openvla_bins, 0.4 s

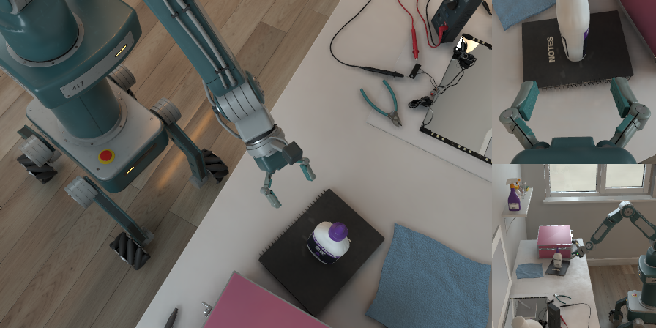R 88 52 749, 50 81 31, -77 58 -27, 70. Camera 1578, 2 -39 -92

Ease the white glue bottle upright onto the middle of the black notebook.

126 124 127 128 128 128 255
